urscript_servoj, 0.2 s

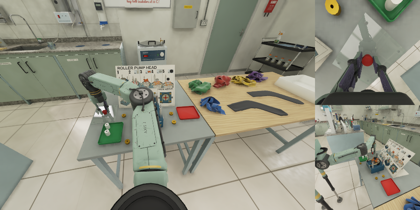R joints 8 98 -92 62 -82 92 16, 822 255 813, 0 0 -100, -62 78 0, 28. Torso joints 573. Base. Camera 240 -15 1311, 75 -13 -65, -18 -98 0
servoj([0.1379, 1.7159, -1.6102, 1.0812, -1.4233, 1.6109, 0.2710])
rq_move(195)
set_torso([0.573])
set_base([0.000, 0.000, 0.0000])

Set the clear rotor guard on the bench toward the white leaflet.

servoj([0.1379, 1.7135, -1.6113, 1.0796, -1.4237, 1.6085, 0.2697])
rq_move(161)
